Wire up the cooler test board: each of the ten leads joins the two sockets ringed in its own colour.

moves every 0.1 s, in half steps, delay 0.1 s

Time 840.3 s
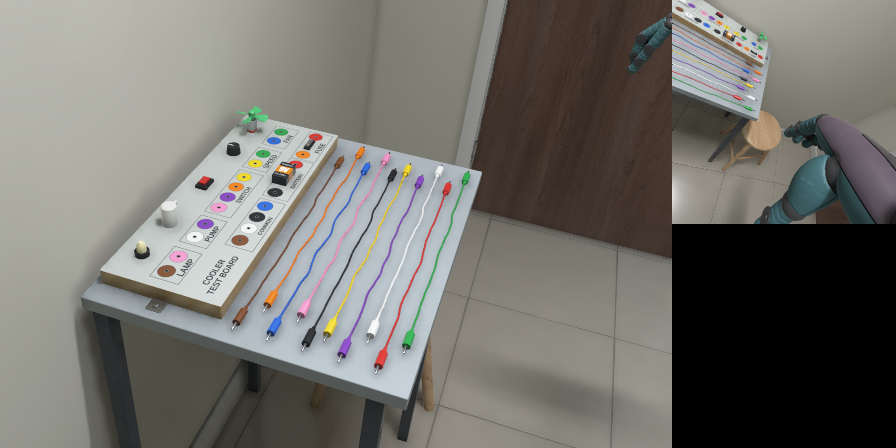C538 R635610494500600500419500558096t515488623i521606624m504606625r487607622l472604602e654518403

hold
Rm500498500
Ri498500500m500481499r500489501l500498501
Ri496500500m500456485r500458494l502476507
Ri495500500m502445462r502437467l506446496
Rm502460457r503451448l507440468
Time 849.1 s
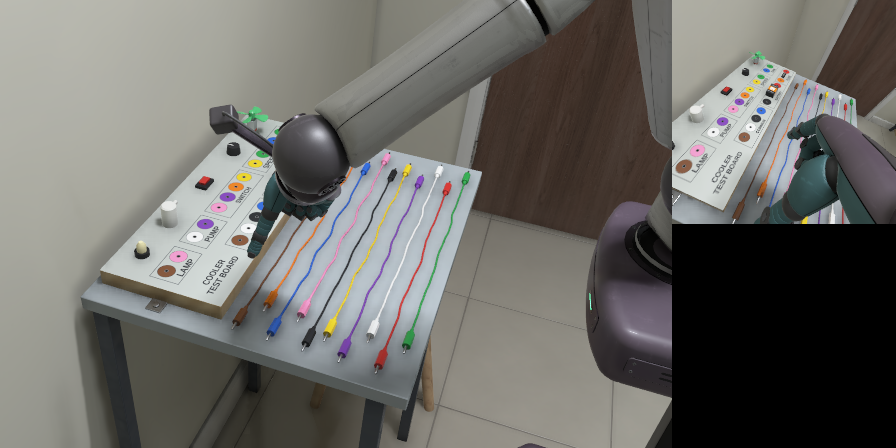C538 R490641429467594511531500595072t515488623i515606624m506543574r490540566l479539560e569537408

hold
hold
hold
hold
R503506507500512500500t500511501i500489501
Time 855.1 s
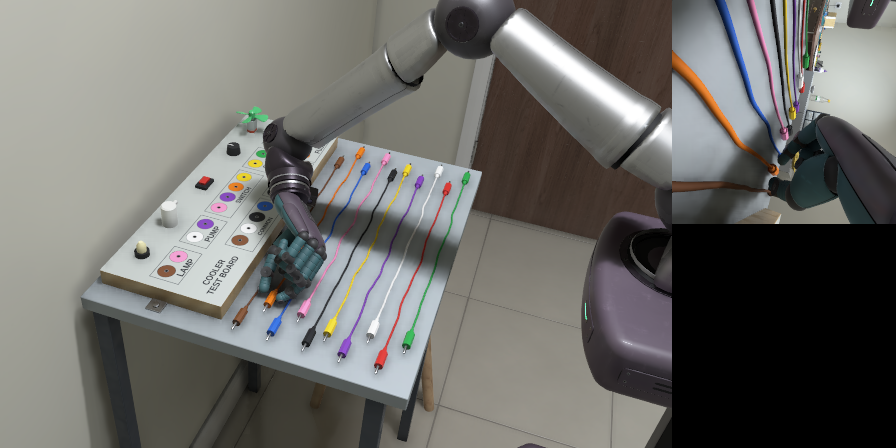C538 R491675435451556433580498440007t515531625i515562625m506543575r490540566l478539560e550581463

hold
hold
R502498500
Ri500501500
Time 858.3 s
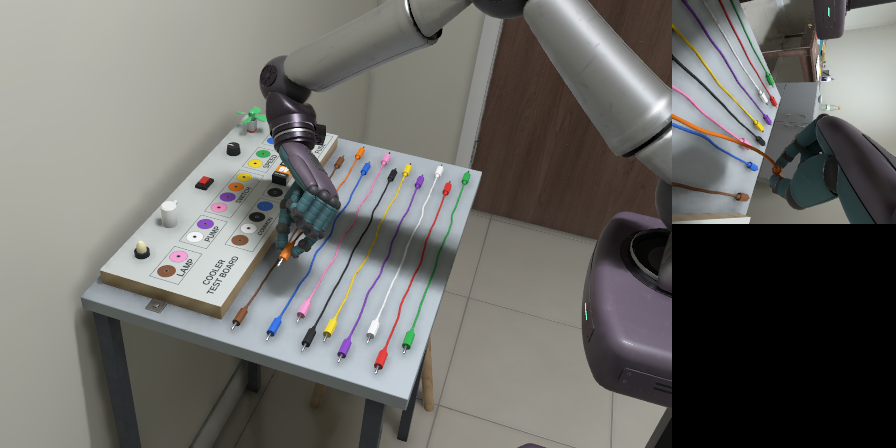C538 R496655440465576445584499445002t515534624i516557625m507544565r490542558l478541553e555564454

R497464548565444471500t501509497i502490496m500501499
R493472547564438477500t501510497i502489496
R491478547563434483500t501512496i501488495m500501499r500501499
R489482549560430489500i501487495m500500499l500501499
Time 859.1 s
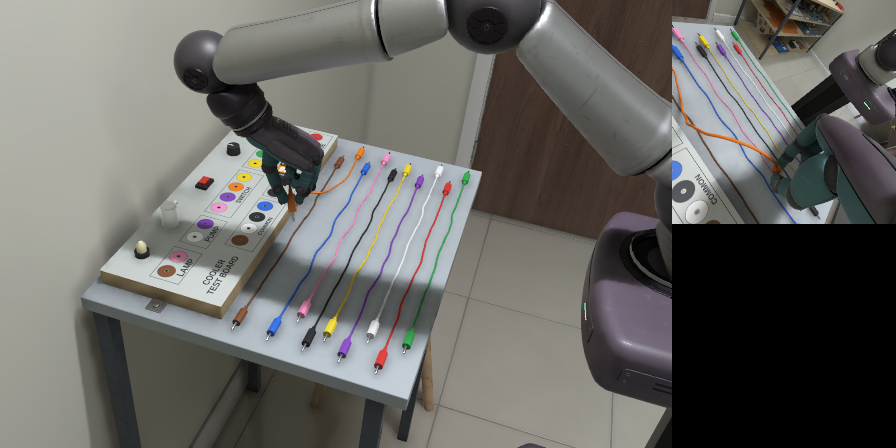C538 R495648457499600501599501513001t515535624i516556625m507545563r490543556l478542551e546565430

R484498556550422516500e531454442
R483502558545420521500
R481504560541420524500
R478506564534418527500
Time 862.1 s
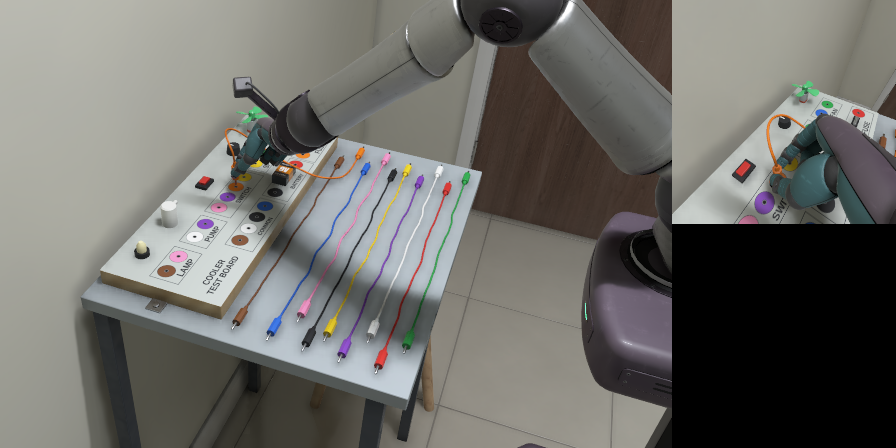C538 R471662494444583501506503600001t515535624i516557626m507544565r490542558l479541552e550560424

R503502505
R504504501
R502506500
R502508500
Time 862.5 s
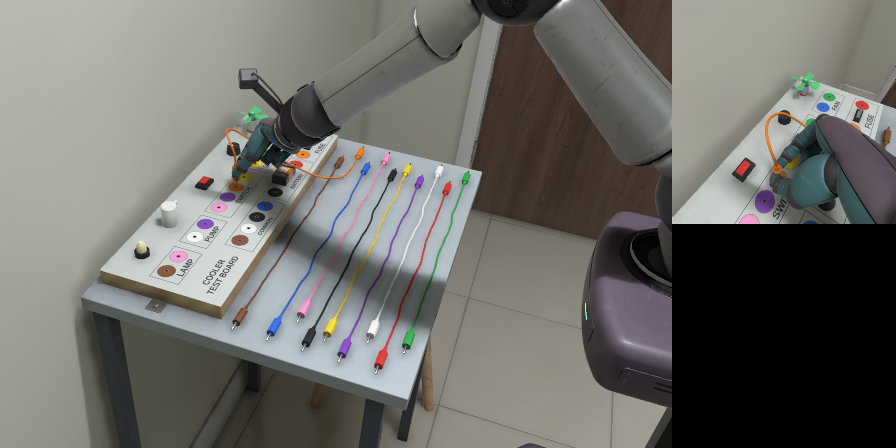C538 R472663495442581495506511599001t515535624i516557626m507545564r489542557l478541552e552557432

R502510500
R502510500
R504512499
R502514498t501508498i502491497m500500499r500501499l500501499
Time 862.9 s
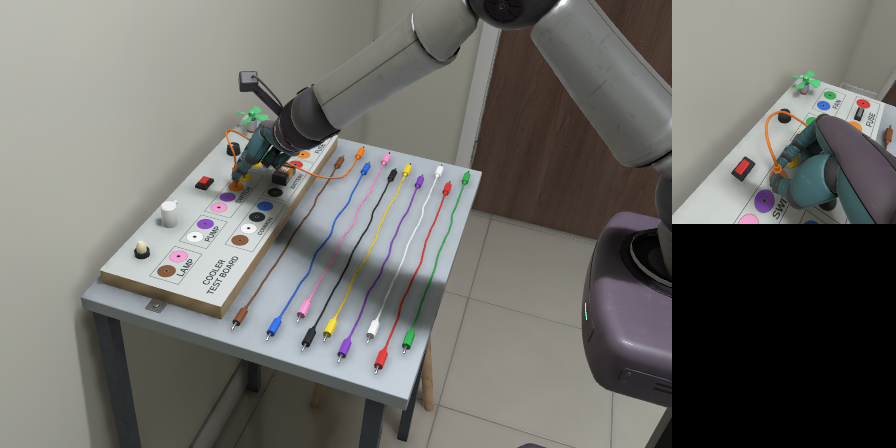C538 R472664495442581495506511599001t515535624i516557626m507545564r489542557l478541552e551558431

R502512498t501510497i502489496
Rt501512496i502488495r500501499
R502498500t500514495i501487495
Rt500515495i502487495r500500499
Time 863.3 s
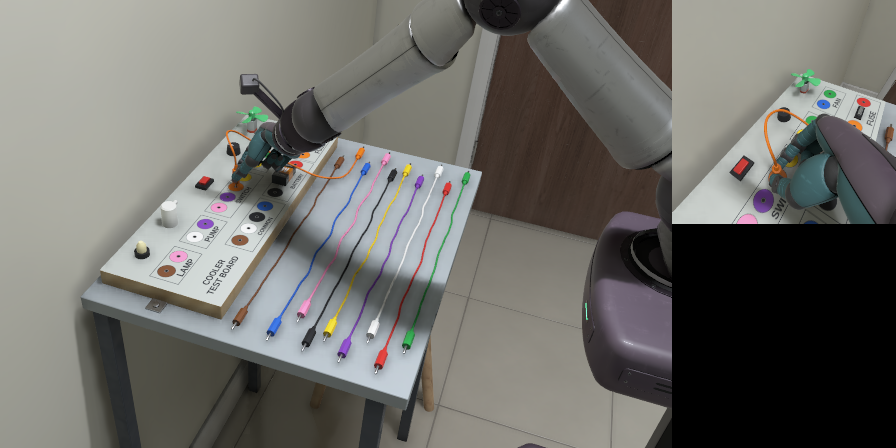C538 R472665495442581495506511599001t516534624i517556625m507545563r490543557l478542551e550559430

hold
hold
hold
hold
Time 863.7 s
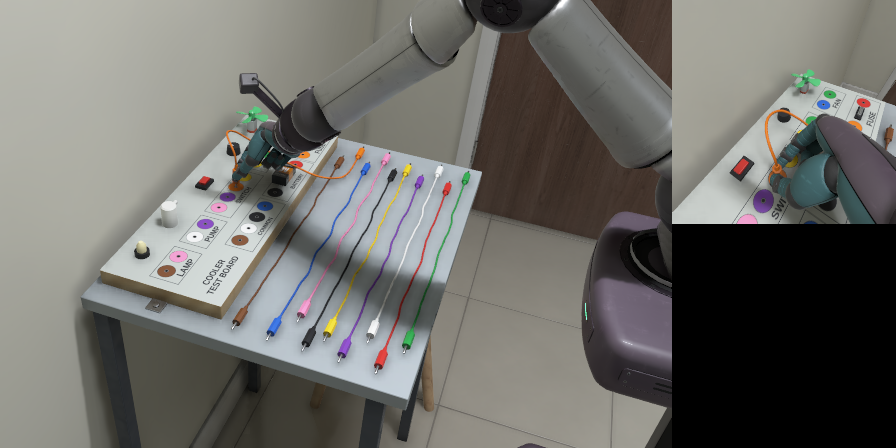C538 R472665495442581495506511599000t515535624i517556625m507545563r490543556l478542551e551559431

R500500498t501509497i501491497m500500499
Rt501506498i500494498
R501500496m499500500
R500504498t501509498i501492498
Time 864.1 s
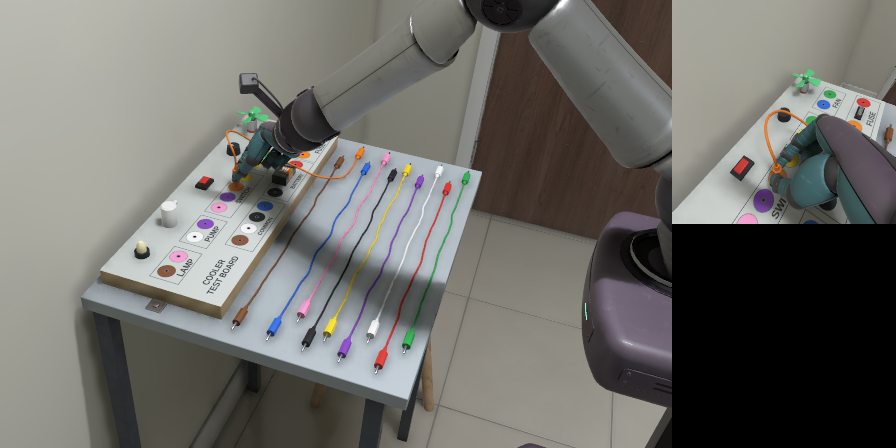C538 R472665495442581495506511599001t515535624i517557625m507545562r490543556l478542551e551559431

R500506498t501511497i501490497
R502510498t501512496i501488496
R502512498t502514496i502486495m501500500
R502512498t502515495i503485494
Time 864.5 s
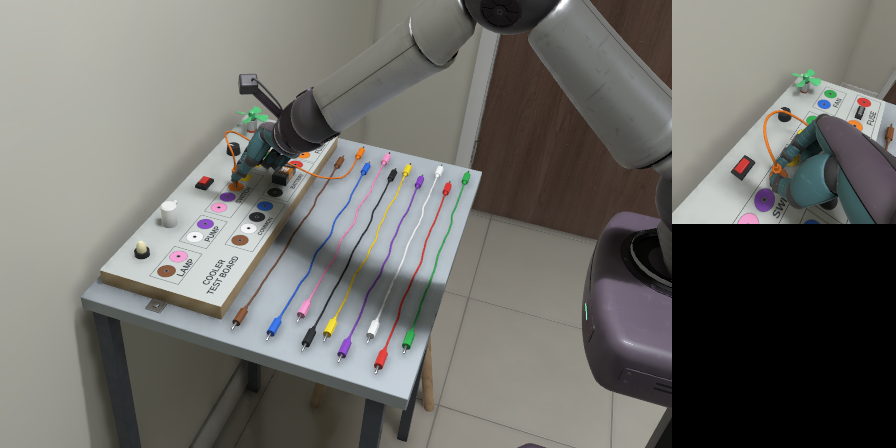C538 R472665495442581495506511599001t515535624i516556626m506545563r490543556l478542551e550559430

Rt502516494i503484493
Rt501516494
Ri502485494
hold
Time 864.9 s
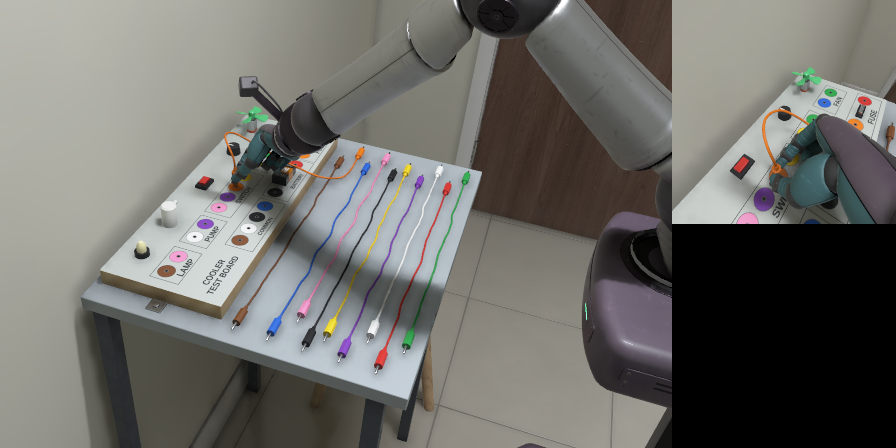C538 R472666494442581495506511599000t516535624i517556625m507545563r490543556l478542551e550560429

Rt501515495
Rt500507498i500493498
R502502500t500499500i499500500
Rt500497500i499502500
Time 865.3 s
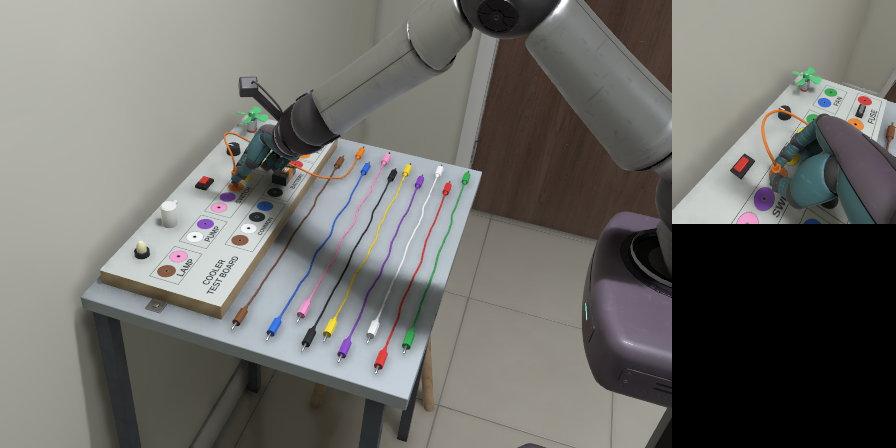C538 R472666494442581495506511599001t516535624i518557625m507545563r490543556l478542551e550560429

Rt500497500i500502500
R500496500501500490500
R496486499504498474500t500499500e528486569
R494476501506498458500t500501500e530488583
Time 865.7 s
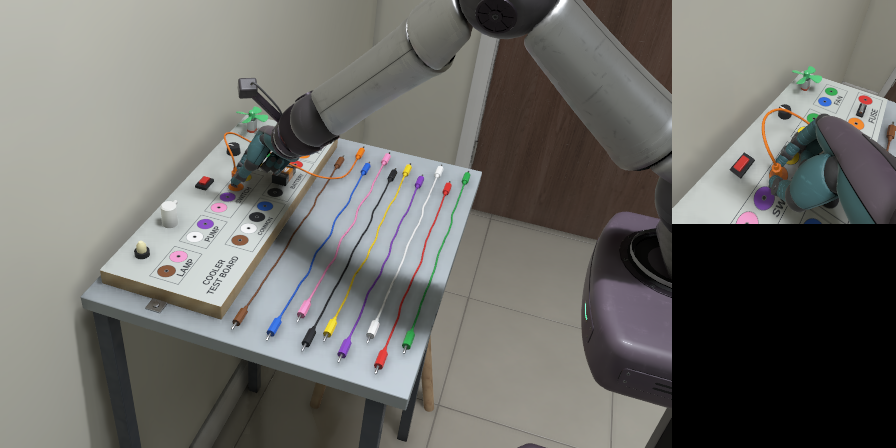C538 R471667494443582495506511599005t516532624i517559626m507545563r490543556l478542551e550560430

R492472501508496449500i499502499m500500501r500500501
R492474499506496444500m500499505r500500503l500500502
R490476499507496442500i499502500
R494480497505498452500m500500502
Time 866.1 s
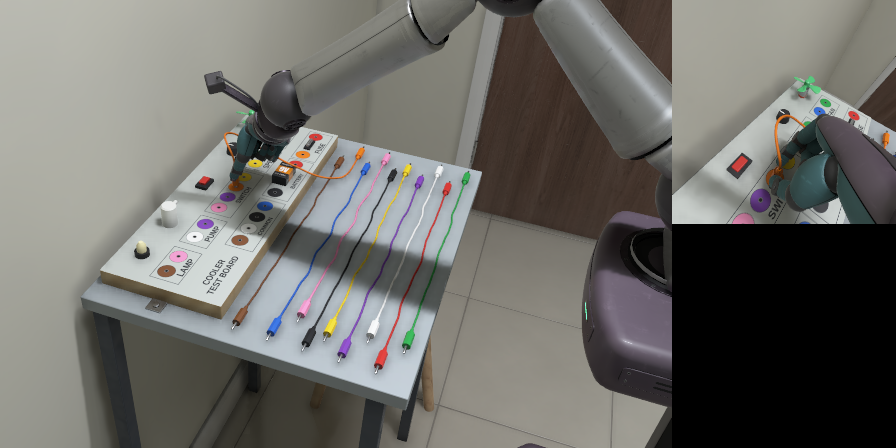C538 R471663495465594498507505600005t516532624i517560625m507545564r490543557l478542552e554559442

R498488498505498468500t500499500m500500502r500500502l501497503
Ri499501500r500497504l501498503
Rm499500502r500497504l500500503
R502498500m499500502r500499502l500500503
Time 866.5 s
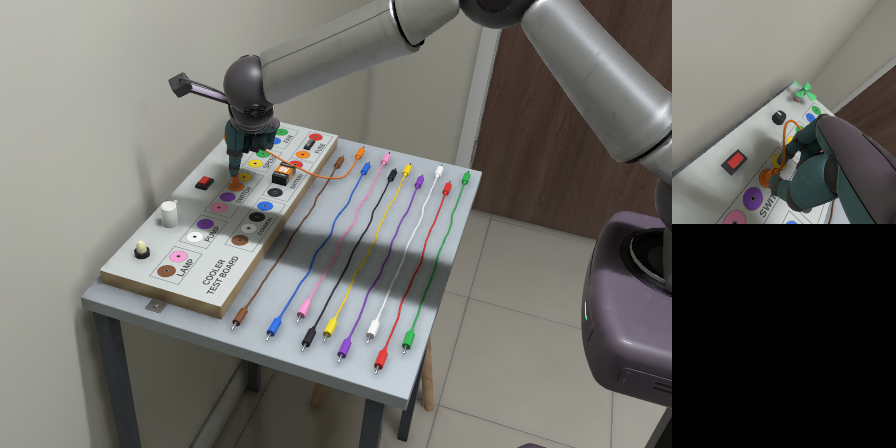C538 R471661494486599500506501600006t516532624i516562625m507544568r490542561l478540555e551563443

Rm500500502r500500502l500500502
Rt499503500i500495500m500500505r500500503l501499503
R502498502
Rt500503501i501495500
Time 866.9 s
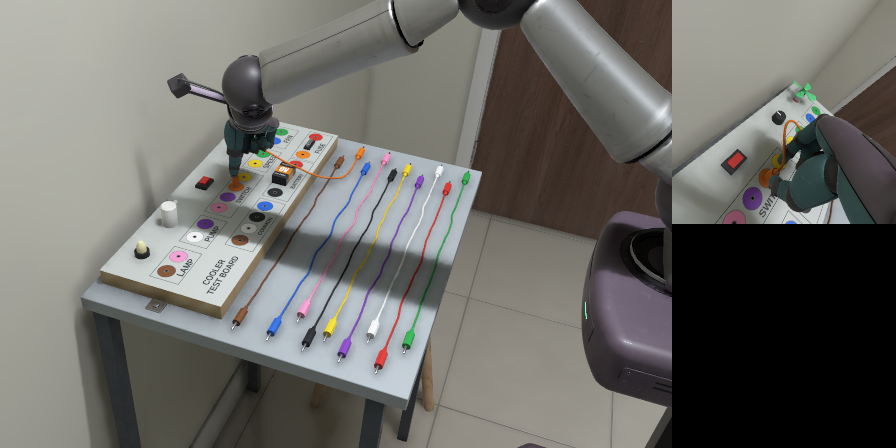C538 R471661494486599501506500600006t516532624i515563625m506544570r490540564l478540558e551563443

Rt500503501i501495500m500500501
Rt500504500i500495500
Rt500505500i500495500
Rt500502500i500496500
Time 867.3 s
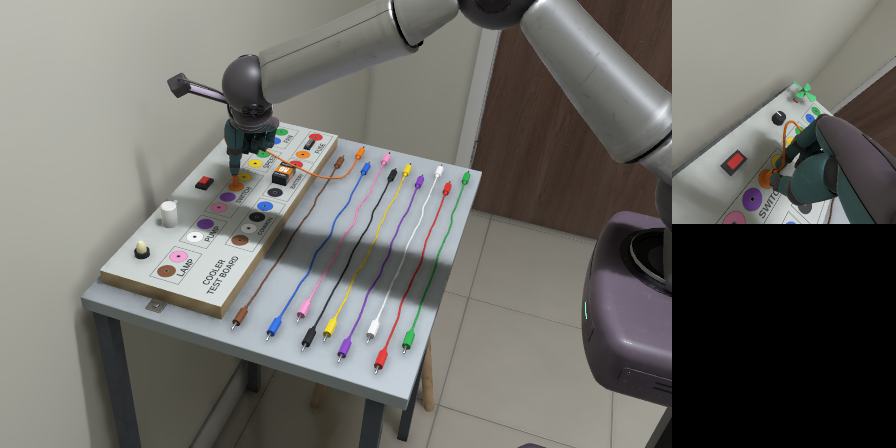C538 R470661495486599501506500600000t515536625i516556626m506544574r490540566l479539560e551564444

R502506500t500506498i501494498m500500499l500500499
R502512500t501512496i502488496m500500497r500500497l500500497
R502514500t501516495i502486495l501500497
Ri502487495m500500497r500500497
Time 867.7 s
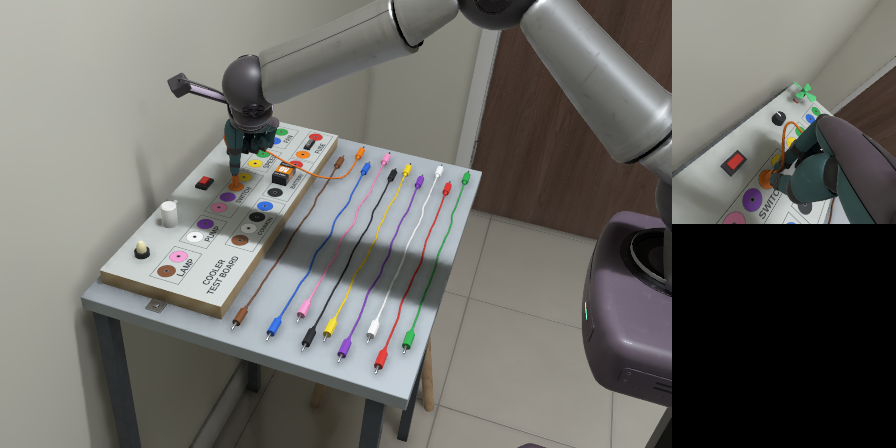C538 R470661495486599501506500600000t515536625i517551625m506544573r490540565l478539558e551564444

Rt501518495m500500497r500500497l501501498
Rt502518495i502487495m500500497l501501498
Rt502519495m500500497r500500497l500500498
Rm500500497r500501497l500500498
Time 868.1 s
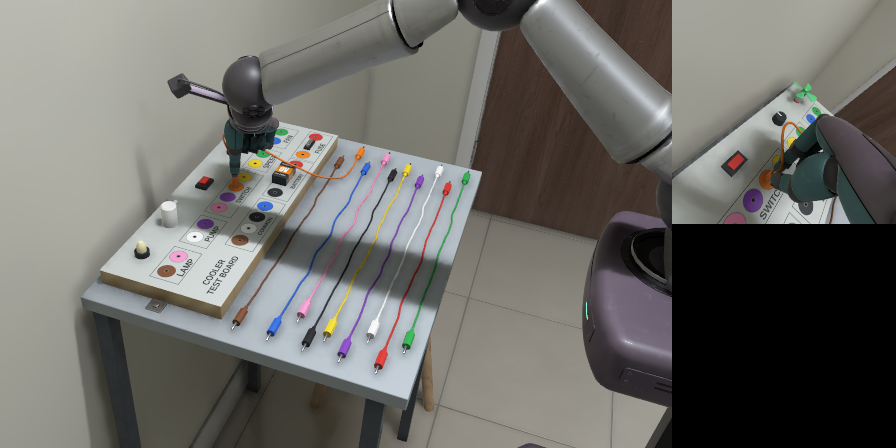C538 R470662495486599501506500600000t514537625i516552626m506544569r490540561l479540555e550564444

R504512499
R504518501m500500497r500501497l500501498
R504526501
R504532501
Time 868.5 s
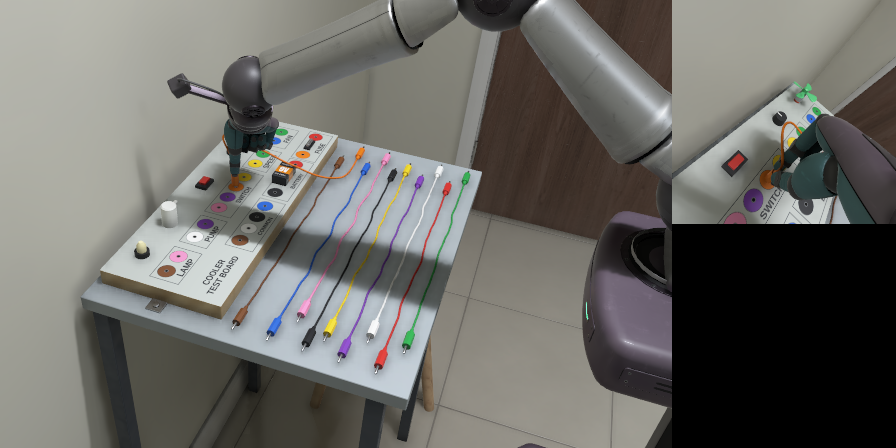C538 R470662495486599501506500600000t514538626i516552626m506544566r490541558l479540553e550564444

R504538501m500501498r500501499l500501499
R504544501
R504546501
Rr499501499
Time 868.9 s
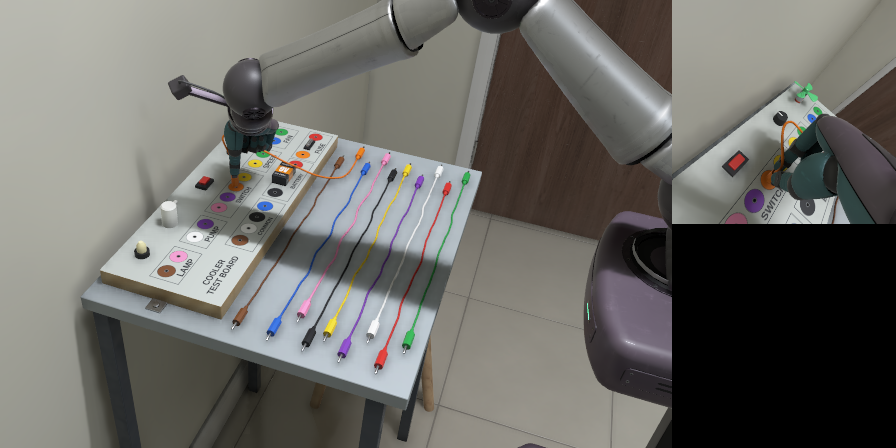C538 R470662495485599501506500600000t514538626i516552626m506545563r490542556l478542551e550565444

R504532501
R504518501
R504506501
R504504501
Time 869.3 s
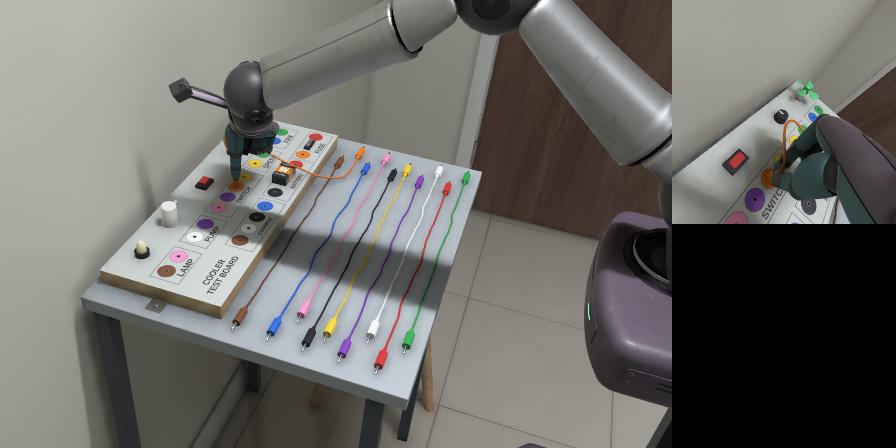C538 R470663495485599501506500600000t513537626i516552626m506545563r490543556l478542551e550565444

hold
hold
hold
R502498500
hold
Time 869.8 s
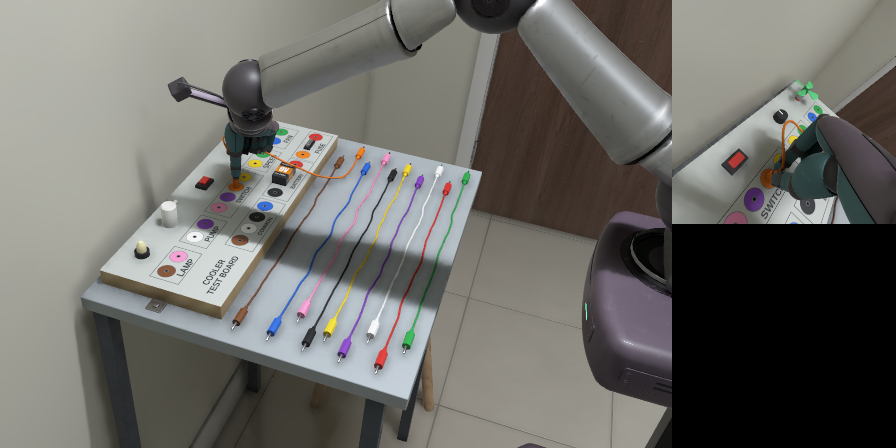C538 R470663495486599500506500600000t513537626i516552626m506545563r489543556l478542551e550565443

hold
hold
R502498500
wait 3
Rr500501500
Rt503513495i502490496m500500502r500500501l500499501
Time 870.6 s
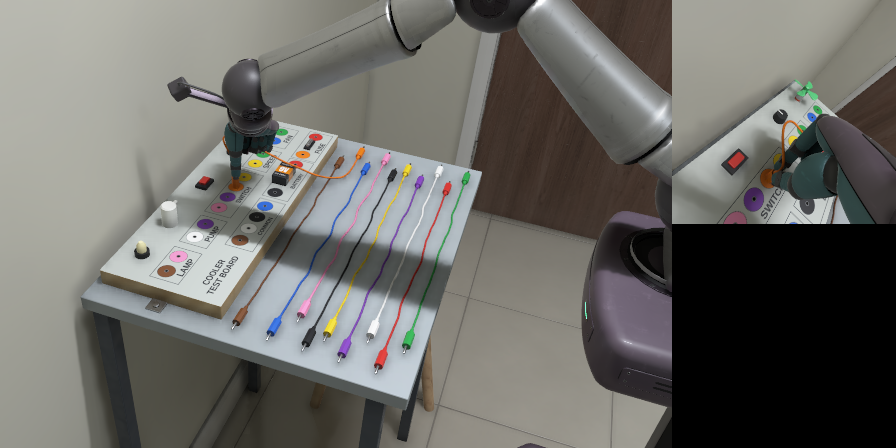C538 R470663495486599501506500600000t513538626i516552626m506545563r489543556l478542551e550564443

Rt502503498i500500499m500499506r501497503l500500503
Rt502495499i499509500m500497508r500498505l501498507
Rt502493499i499510499m500499508r500499508l501499504
Rt502493499i499510499m500499504
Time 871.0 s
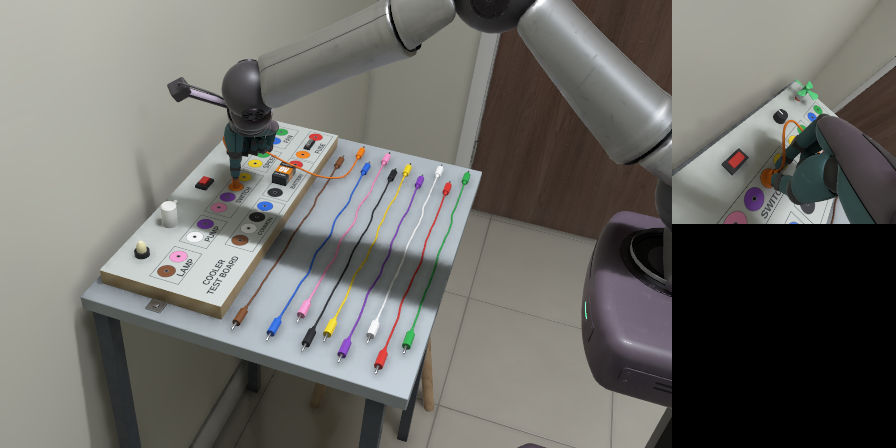C538 R470663495486599501506500600000t514535625i516557625m506543570r490540560l478540556e550564443

Ri499505500m500500502r500500504l500500502
Rt500499500m500501502r500500502
Ri500500501
R504488501i500499500
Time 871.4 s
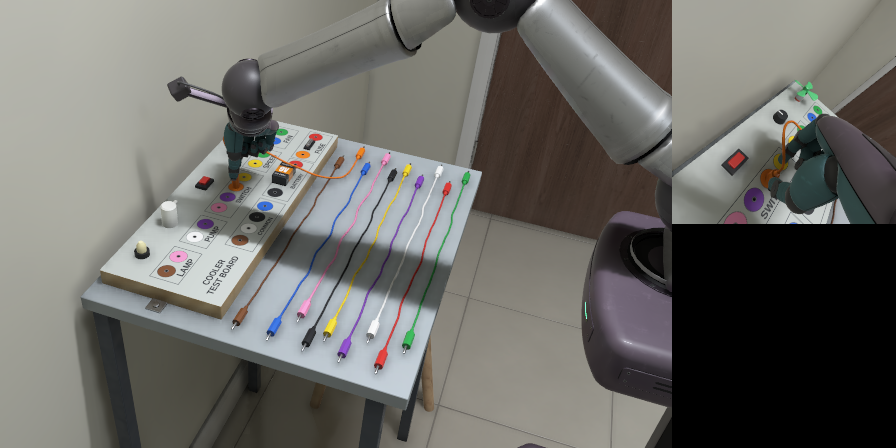C538 R470663495486599501506500600009t515530624i515564625m507543573r490540566l478540558e550564443

R506474501l501499501
R515448506500498500500
R526428514498496498500
R546420531500482486500
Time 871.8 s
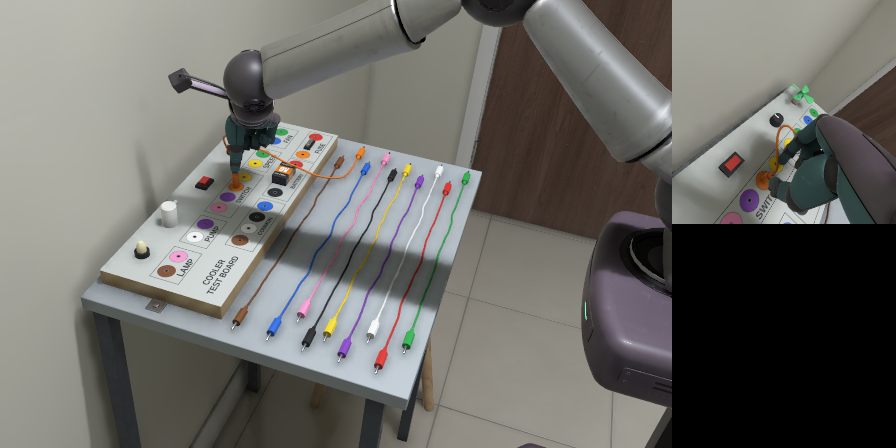C538 R471658495486599501506500600008t515530624i515563625m507544574r490540566l479539559e551562443

R564424548500464470500
R578442558504446458500
R586460563507436451500
R588478562514432447500
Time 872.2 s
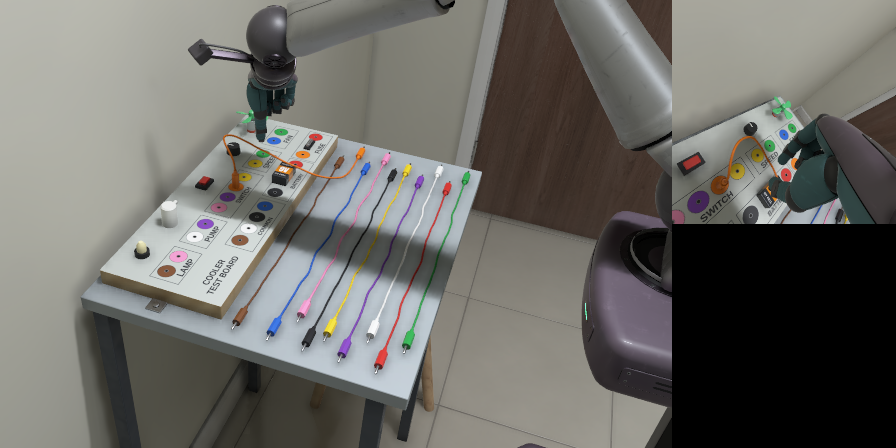C538 R482647503502600500486500599008t515530624i515563625m507544574r490540566l479539560e560554446

R588488562518430448500e543476525
R586498559524430449500e540476516
R587504557529430452500e537474508
R587512555535430457500
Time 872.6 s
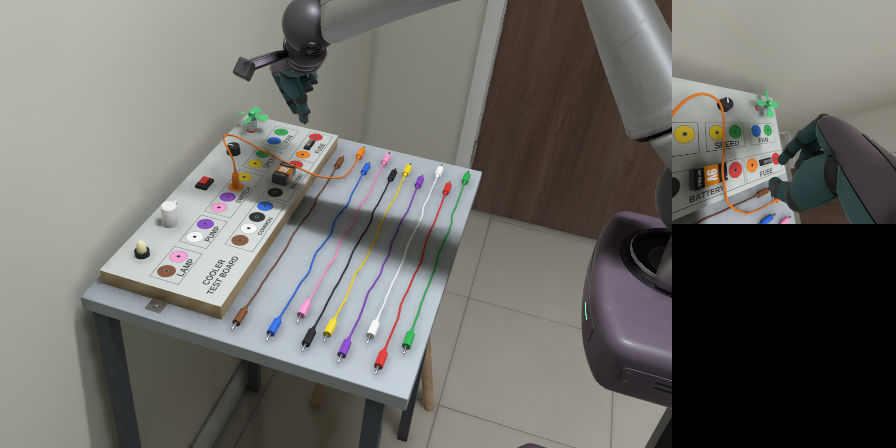C538 R495645512525596514453500588008t515530624i515563625m507544574r490540566l479539560e567550450

R587518553538430459500
R576524544537436467500
R566526534534444473500
R556528529532452478500e484500471
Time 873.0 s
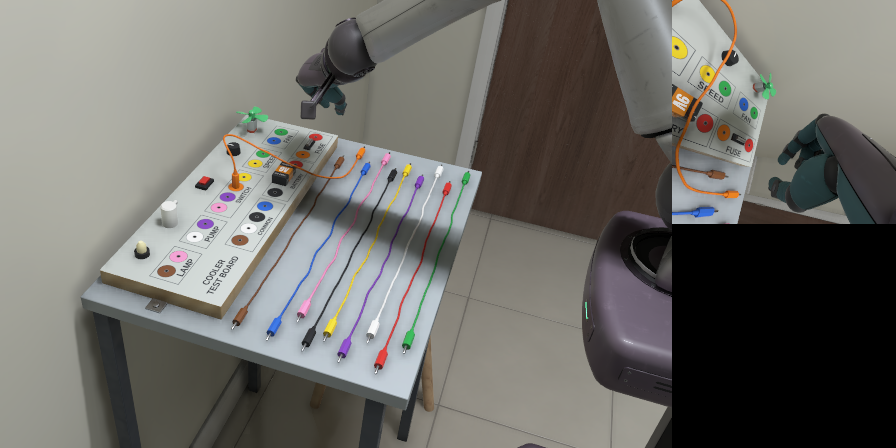C538 R510647523535580548420498560008t515530624i515563625m507544574r490540566l479539560e571546448

R553532526529456482500e492506497
R549542523526460486500e507512535
R547548523526460488500e526516573
R539554520528462490500e534526596
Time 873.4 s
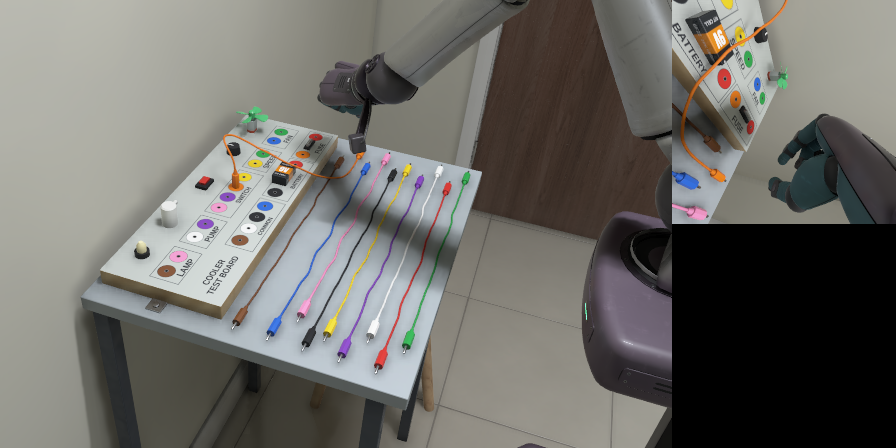C538 R518653529528568568408499539008t515530624i515563625m507544574r490540566l479539560e570546447

R532570517523466493500e525544605
R523586511519474497500e508562598
R513588506510484499500e491564575
R508574503e482558552
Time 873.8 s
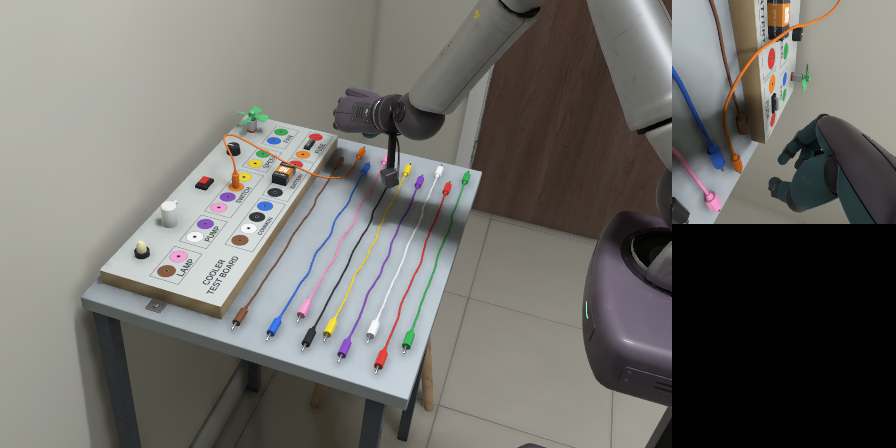C538 R523664532518557580403499523008t515530624i515563625m507544574r490540566l479539560e574551462

R504546501
hold
hold
hold
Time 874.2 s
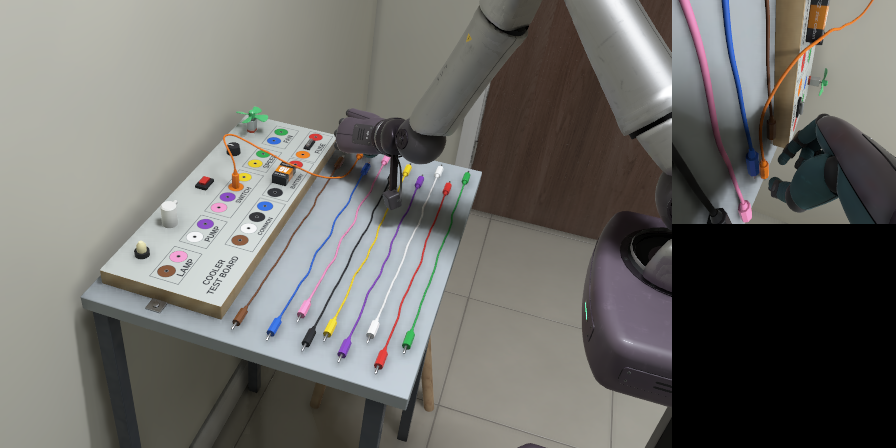C538 R523672532516556581402499520008t515530624i515563625m507544574r490540566l479539560e572559469

hold
hold
hold
R500498498
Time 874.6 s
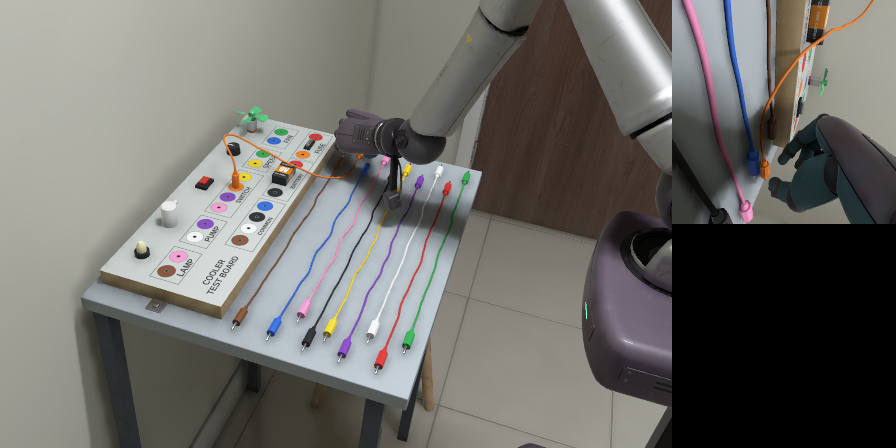C538 R523672532516556581402499520008t515530624i515563625m507544574r490540566l479539560e572559469

hold
hold
R500500498
R502504498502498500500
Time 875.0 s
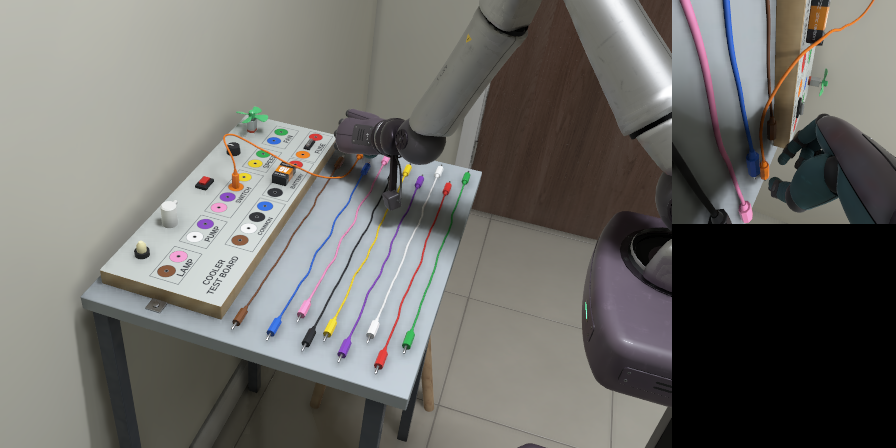C538 R523672532516556581402499520008t515530624i515563625m507544574r490540566l479539560e572559469

R505508497
R504512499
R504514499
R502514498
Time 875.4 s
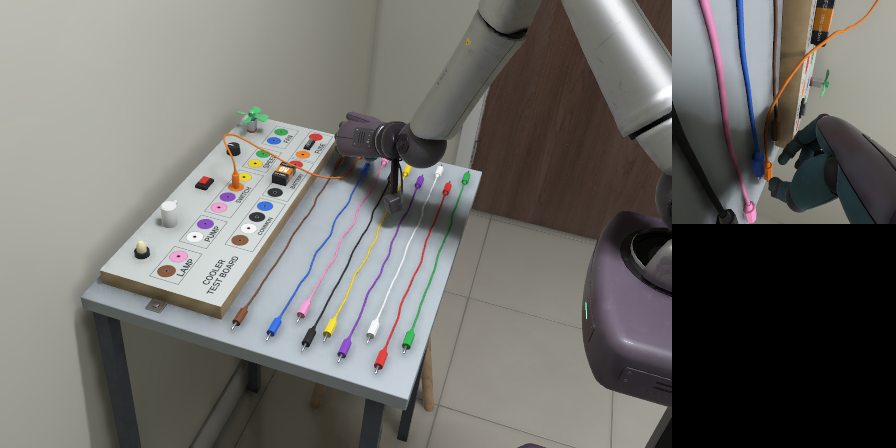C538 R523673532515556582402499520008t515530624i515563625m507544574r490540566l479539560e571560470

R502514498
R500514498
R500512500
R502508500
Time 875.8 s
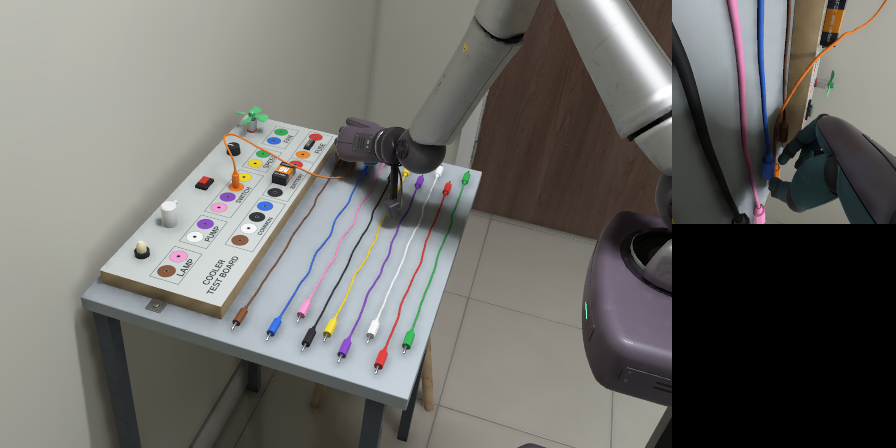C538 R524676532516556582402499520008t515530624i515563625m507544574r490540566l479539560e570562471

R502504500
R502502498
hold
hold
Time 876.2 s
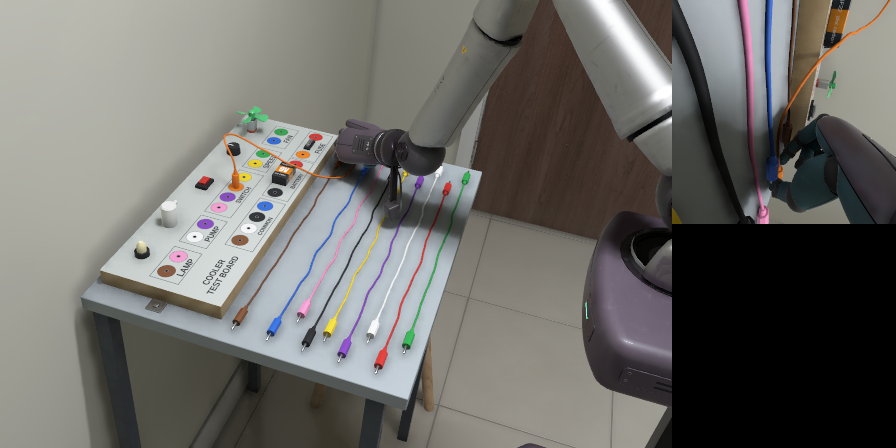C538 R524676532515555582402498520008t514531624i515563625m507544574r490540566l479539560e570563471

hold
Ri500499500
Rt501504500i500495500
hold
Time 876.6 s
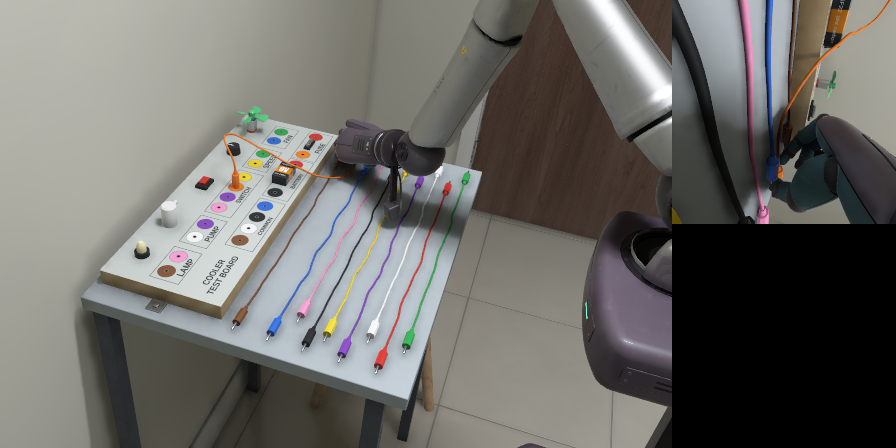C538 R523676532515555582402498520008t514531624i515563625m507544574r490540566l479539560e570563471

Rt501504500i501494500
Rt501504500i501493499
Rt501504500i501492499
Rt501500500i501495499
